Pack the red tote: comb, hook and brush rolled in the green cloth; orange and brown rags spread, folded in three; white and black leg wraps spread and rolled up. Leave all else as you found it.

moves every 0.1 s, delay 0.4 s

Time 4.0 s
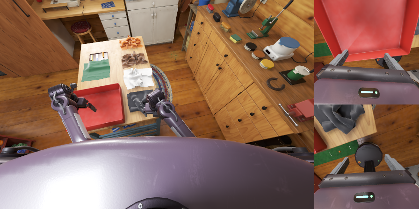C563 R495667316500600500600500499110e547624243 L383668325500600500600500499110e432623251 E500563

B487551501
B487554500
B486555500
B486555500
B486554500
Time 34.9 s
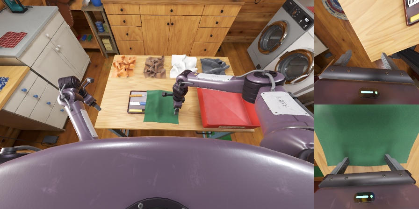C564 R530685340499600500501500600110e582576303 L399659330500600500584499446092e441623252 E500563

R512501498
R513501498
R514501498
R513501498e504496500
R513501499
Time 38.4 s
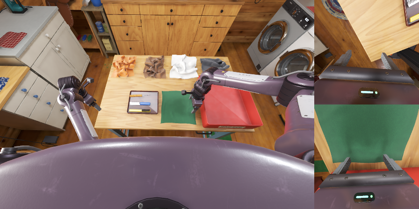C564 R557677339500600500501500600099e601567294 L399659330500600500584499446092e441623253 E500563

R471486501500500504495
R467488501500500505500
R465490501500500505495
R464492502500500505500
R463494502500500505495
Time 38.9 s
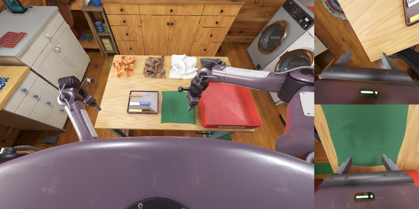C564 R547670339494600500501500600086e599565296 L399659330500600500584499446092e441623252 E500563

R464496502500500505500
R464496502500500505495e480504511
R464498501500500504500e479503511
R463499502500500504494e477506510
R464500502500500505500e479506508
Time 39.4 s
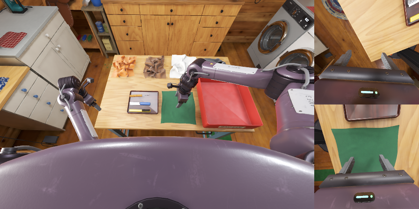C564 R527666341485599500501500600076e592567301 L399659330500600500584499446092e441623252 E500563

R464500501501500505495
R464502501501500505500
R464503502500500505495
R465504501500500505500
R465506501500500505496
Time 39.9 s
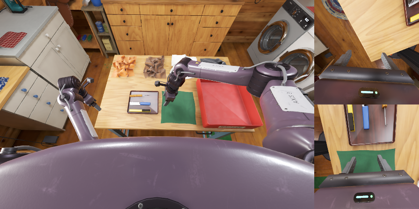C564 R506666342477597500501500600060e581570306 L399659330500600500584499446092e441623252 E500563

R466507501501500505500
R468508501501500504497
R474508501500500504500
R479508499500500504500
R485506499
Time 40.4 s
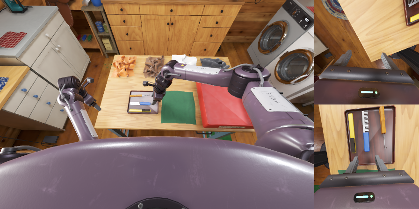C564 R487669344468595500501500600051e568575308 L400659330500600500584499446092e441623252 E500563

R491505499
R496503499500500501500
R500500499500500501497
hold
hold
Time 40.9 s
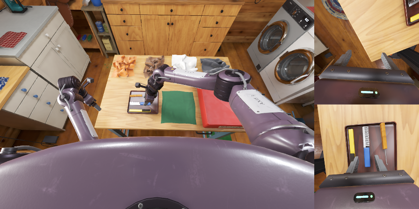C564 R475673345463593500501500600048e559579307 L400659330500600500584499446092e441623252 E500563

R501499499501500500497
hold
R501499499500500500500
hold
R501499499
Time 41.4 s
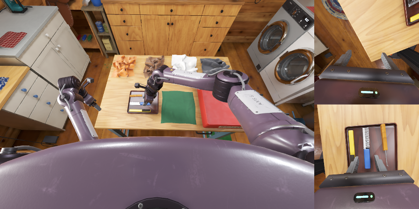C564 R475674345463593500501500600045e559580307 L400659330500600500584499446092e441623252 E500563

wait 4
R502499499
hold
R502499499
hold
hold
R498505499
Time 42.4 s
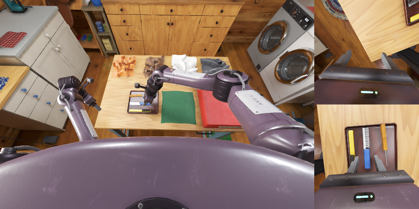C564 R475674345463593500501500600045e559580307 L400659330500600500584499446092e441623252 E500563

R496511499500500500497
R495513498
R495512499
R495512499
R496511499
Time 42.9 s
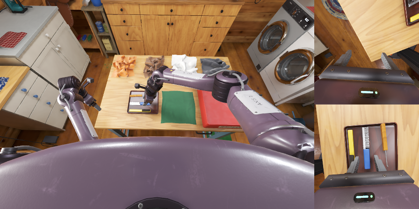C564 R474676345463593500501500600045e557581307 L399659330500600500584499446092e441623252 E500563

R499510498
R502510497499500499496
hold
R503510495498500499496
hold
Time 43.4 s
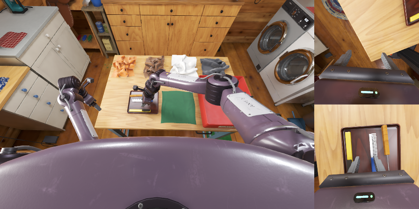C563 R471680346462593502501498600042e553583307 L399659330500600500584500446092e441623253 E500563

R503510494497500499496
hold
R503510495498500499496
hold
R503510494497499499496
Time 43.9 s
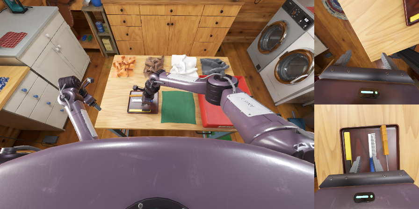C563 R471680346462592502501498600031e553583307 L399659331500600500584499446092e441623253 E500563

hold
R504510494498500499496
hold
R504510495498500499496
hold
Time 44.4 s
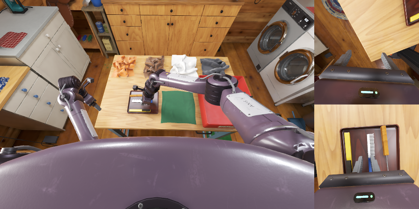C563 R471680347462592502501498600023e552583307 L399659330500600500584499446092e441623253 E500563

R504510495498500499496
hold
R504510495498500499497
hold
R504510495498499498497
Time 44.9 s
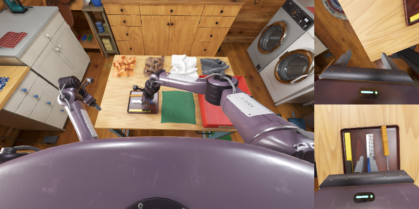C563 R471680346461592502501498600012e553583307 L399659330500600500584499446092e441623253 E500563

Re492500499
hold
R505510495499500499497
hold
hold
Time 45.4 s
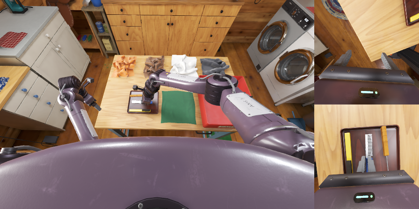C563 R471680346462592501501499600003e552582307 L399659330500600500584499446092e441623253 E500563

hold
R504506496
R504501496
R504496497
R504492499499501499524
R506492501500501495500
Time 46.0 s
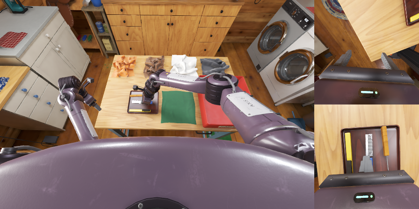C563 R471680346461592501501499600000e553582307 L400659330500600500584499446092e441623253 E500563

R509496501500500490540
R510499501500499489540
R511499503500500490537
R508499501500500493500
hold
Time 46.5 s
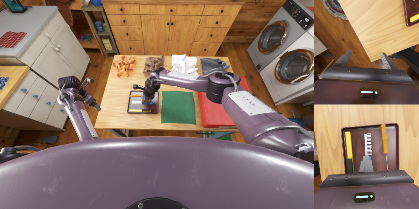C564 R473678346467594500501500600003e551580307 L399659330500600500584499446092e441623252 E500563

hold
hold
hold
R501500499
R500503499
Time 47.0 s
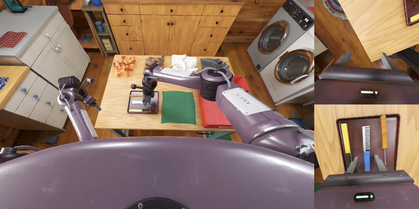C564 R477678347479598500501500600047e546578308 L400659330500600500584499446092e441623252 E500563

R500507499
R500508499
R500508498
R500508498
R500507498
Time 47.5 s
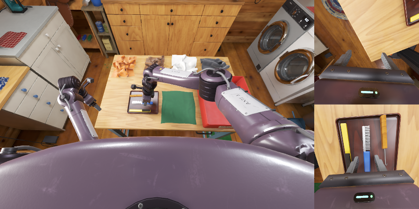C564 R476679347479598500501500600047e545579307 L400659330500600500584499446092e441623252 E500563

R501504499
hold
hold
hold
R501500499500500500497
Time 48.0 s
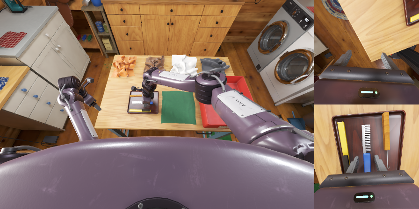C564 R476683347479598500501500600047e543581306 L400659330500600500584499446092e441623252 E500563

hold
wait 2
R501500498500500500497
hold
R501500498500500500497
hold
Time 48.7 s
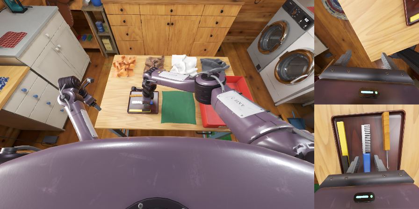C564 R476683347479598500501500600044e542581306 L400659330500600500584499446092e441623252 E500563

R501500498500500500497
hold
R501500499500500501497
hold
R501500499500500500497
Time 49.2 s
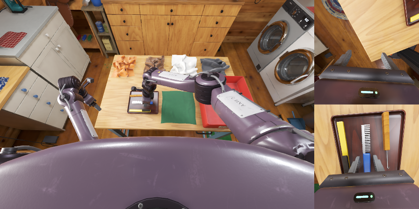C564 R476683347480598500501500600036e542581306 L400659330500600500584499446092e441623252 E500563

hold
R501500498500500500497
hold
R501500498500500500497
hold
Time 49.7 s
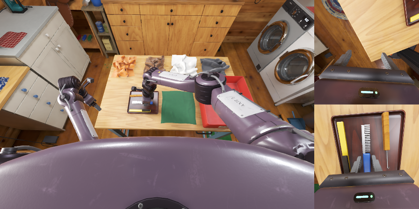C564 R476683347479598500501500600031e542581306 L400659330500600500584499446092e441623252 E500563

R501500498500500500497
hold
R501500498500500500497
hold
hold
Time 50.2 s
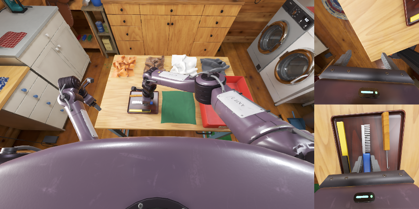C564 R476683347479598500501500600023e543581306 L400659330500600500584499446092e441623252 E500563

hold
R502495498
R503490498
R504487498
R504488498
R503491498500501501500
R504495498500503500500
R505496498500505500500
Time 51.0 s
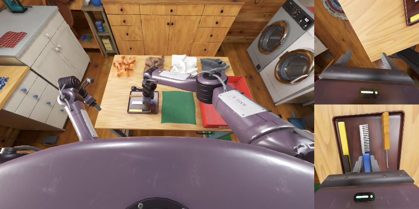C564 R477680346480598500501500600022e546579307 L400659330500600500584499446092e441623252 E500563

R507496498500506500500
R509495497500507500500e510498502
R510495496500509500500e512498501
R512495496500511500500
R514495496500512500500
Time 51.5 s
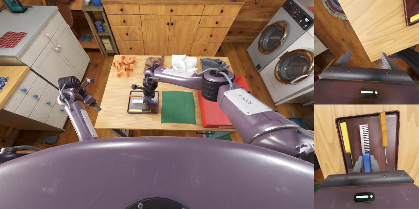C564 R478677346479598501507500600022e550579308 L400659330501600500584499446092e441623252 E500563

R515495496500513501500
R516495495500513501500
R517496495500514500500
R516497496500514500500
R516497496500514500500
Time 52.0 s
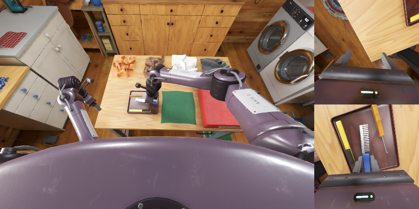C564 R484675345480598506526500597022e560579307 L400659330501600500584499446092e441623252 E500563

R516498495500514500500
R516498495500514500500
R517498496500514500500
R517498496500514500500e513500496
R517499495500513500500e512500496
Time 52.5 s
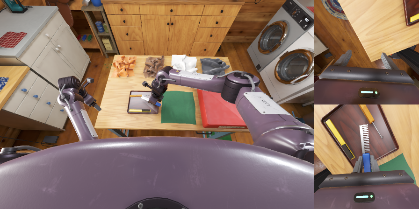C564 R493673343482598511551500586022e570581305 L399659330501600500584499446092e441623252 E500563

R517500495500513500500e512502495
R517500495500514500500
R517500496500514500500
R517500496500514500500
R517501495500514500500
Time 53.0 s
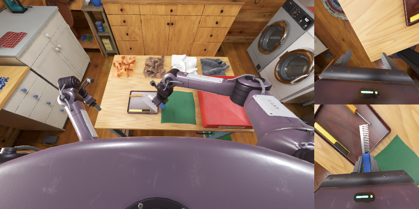C564 R502673341486598515572500570022e578582302 L399659330500600500584499446092e441623252 E500563

R516501495500514500500
R516502495500514500500
R516503496500514500500
R517503496500514500500
R516504495500514500500
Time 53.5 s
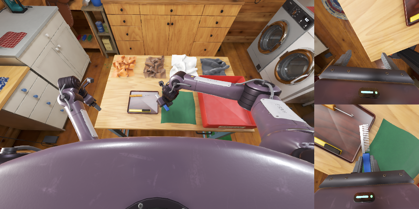C564 R511674339490598518588500547022e584584298 L399659330500600500584499446092e441623252 E500563

R515505496500513500500
R514506497500512500500e505501496
R512506497500511500500e503501497
R509506497500510500500e502502497
R507506498500508500500
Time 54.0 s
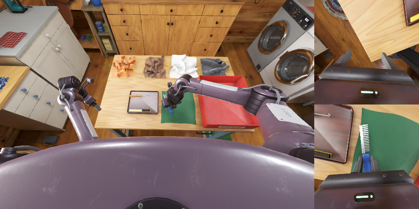C564 R519676337495598520598500522022e589586294 L399659330500600500584499446092e441623252 E500563

R505505498501506500500
R503504499501505500500
R502503499500504500500
R501504499
R500506499
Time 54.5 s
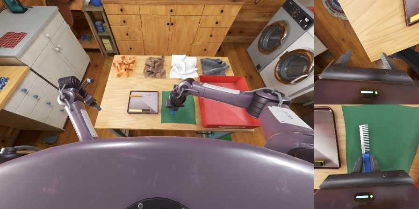C564 R524680336499598521600500504022e590587292 L399659330500600500584499446092e441623252 E500563

R500507499
R500506499
hold
hold
hold
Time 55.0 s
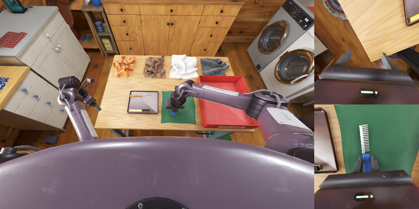C564 R525683336500598521600500499022e590588291 L399659330500600500584499446092e441623252 E500563

hold
hold
hold
hold
R500500499500500500512
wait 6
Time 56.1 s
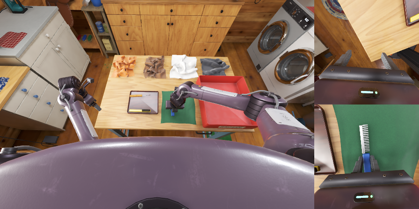C564 R525684335500598521600500499022e589589291 L399659330500600500584499446092e441623252 E500563

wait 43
R500496499
R499489497
R499485496500500500504
R499484496
R494481499500500500508
R484476504
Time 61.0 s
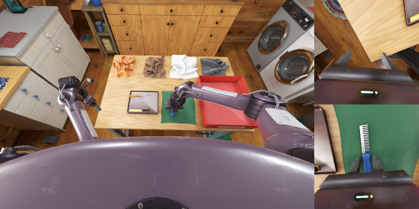C564 R525682335500598521600500499034e590588291 L399659330500600500584499446092e441623252 E500563

R482479505
R490490502
R498497500
hold
hold
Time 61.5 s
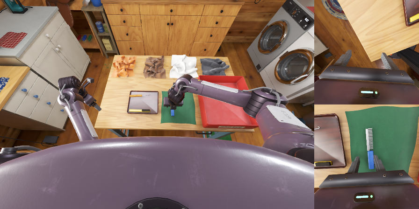C564 R519672336500598521600500499042e587587294 L399659330500600500584499446092e441623252 E500563

hold
hold
B500501500
B500509500
B500523500
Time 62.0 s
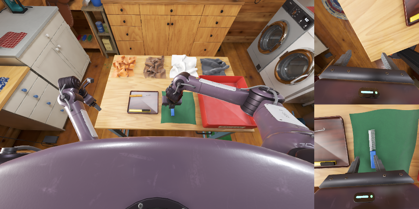C564 R519671336500598521600500499042e586587295 L399659330500600500584499446092e441623252 E500563

B500534500
B500537500
B500531501
B500517500
hold
hold
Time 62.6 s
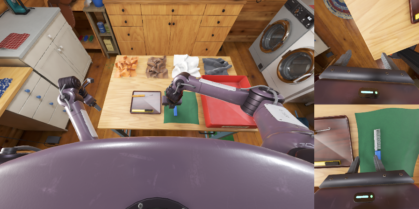C564 R518671336500598521600500499042e582587295 L398659330500600500584500446092e437623253 E500563

hold
hold
hold
hold
hold
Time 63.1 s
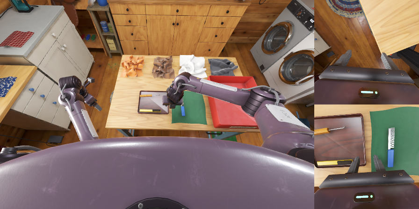C564 R519671336500598521600500499042e586587294 L400659330500600500584500445092e440623252 E500563

hold
hold
R500499500500499500500
R498499501500497500500
R496499502500495500500
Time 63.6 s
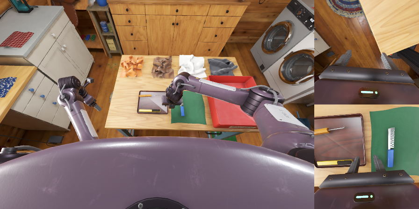C564 R519671336500598521600500499042e587587295 L400660330501600500584499446092e441623252 E500563

R495499503501494501500
R494499504501492501500
R494499504501491500500
R492499506501489501500
R490499507500488501500
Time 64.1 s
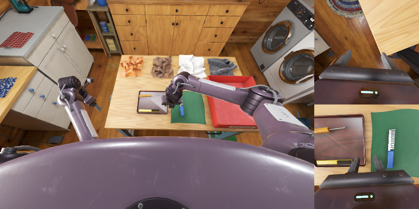C564 R517671337499598521600500505042e586586295 L399659330500600500584499446092e441623252 E500563

R490499507500487501500
R490499508501486501500
R490499508501485501500
R489499507501485501500
R489499507501486501500
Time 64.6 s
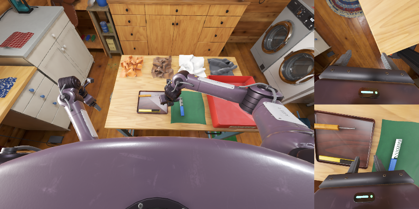C564 R513671341493598521597501525042e584585297 L399659330500600500584499446092e441623252 E500563

R489499508501486501500
R489500507501486501500
R489500507501486501500e491494507
R490500507501486501500e490493508
R490499507501485501500
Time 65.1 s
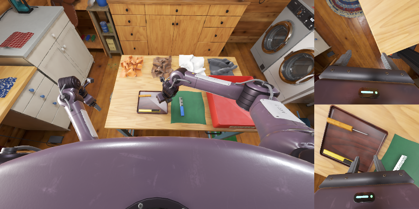C564 R507671346486597519586502550042e581583300 L399659330500600500584499446092e441623252 E500563

R490500507501485501500
R489500507501486501500
R489501507501486501500
R490501507501486501500
R490501506501486501500
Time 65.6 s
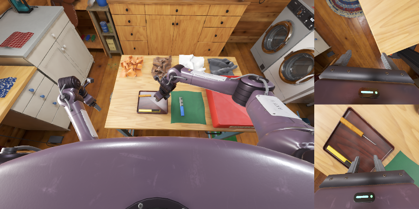C564 R501671350480597516569502573042e576581303 L399659330500600500584499446092e441623252 E500563

R490501506501486501500
R490501507501486501500
R490501507501486501500
R489502506501486501500
R490503505501486501500
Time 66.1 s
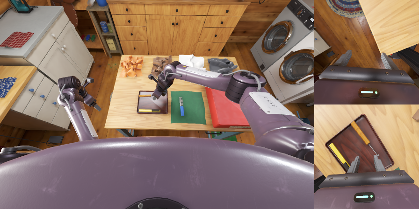C564 R494672354474596511546502589042e568579306 L399659330500600500584499446092e441623252 E500563

R491503504501486501500
R492503504501487500500
R492502504501489500500
R493502503501490501500
R495503501501492501500
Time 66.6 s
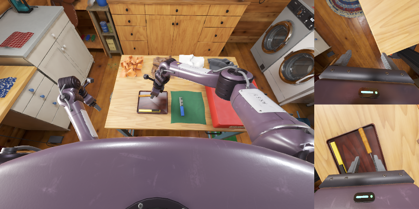C564 R488674358470595505520502598042e558577308 L400659330500600500584499446092e441623252 E500563

R497503500501494500500
R498501500500495500500
R499500500500496500500
hold
hold
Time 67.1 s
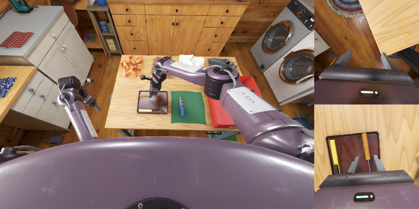C564 R484676361469595500501500600042e548577308 L400659330500600500584499446092e441623252 E500563

R501499498
hold
hold
hold
R502499498
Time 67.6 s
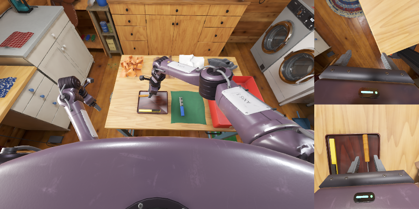C564 R483676361469595499497500600042e545577308 L400659330500600500584499446092e441623252 E500563

R502499497
hold
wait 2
R500502498
R499505498
R499506498
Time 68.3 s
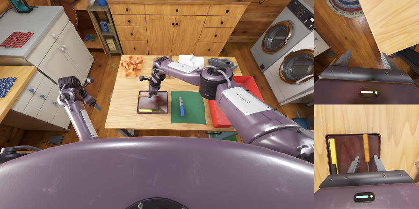C564 R483677361469595499497500600042e546577308 L400659330500600500584499446092e441623252 E500563

R499506499
R499506499
R499506498
R500506498
R500506498
